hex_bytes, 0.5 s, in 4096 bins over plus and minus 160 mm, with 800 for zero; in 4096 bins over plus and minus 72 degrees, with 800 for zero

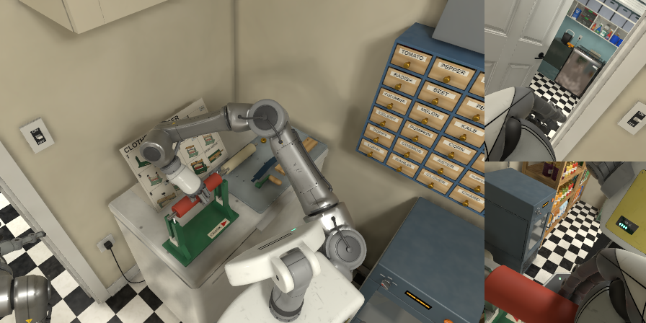R -141 882 679, 4 97 24, 77 12 -63, 38, tips 14 25 134, 26 79 135, 7 79 135, -11 47 61. L -567 749 453, 15 44 89, 99 -7 -13, 104, tips 9 10 133, 25 -112 135, 6 -113 135, -11 -113 131. Base. Camera 1124, 1 73 68, 100 -1 0

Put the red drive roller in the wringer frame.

7BA7D88E67F5810809C6D8007FF8018008008008008008008008008007FF7FC803800800800000800800800800800800800800800800800800800800800
